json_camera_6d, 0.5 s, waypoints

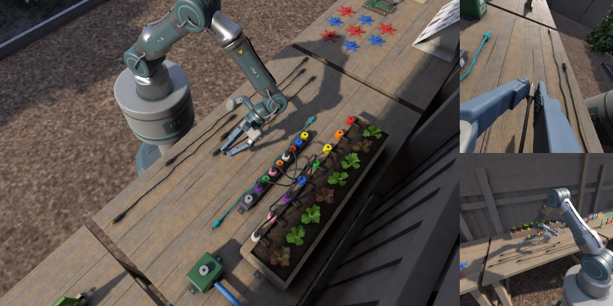R -15 -14 1063, -68 66 31, -58 -75 32, 14. Base. Camera 987, -1 -51 -86
{"arm": {"position": [-0.015, -0.014, 1.063], "rotation": [-0.440, -0.039, -0.897, -0.585, -0.746, 0.319], "gripper": 0.014}, "base": [0.000, 0.000, 0.000]}

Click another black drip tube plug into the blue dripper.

{"arm": {"position": [0.047, -0.046, 0.976], "rotation": [-0.836, 0.016, -0.549, -0.266, -0.886, 0.379], "gripper": 0.009}, "base": [0.000, 0.000, 0.000]}
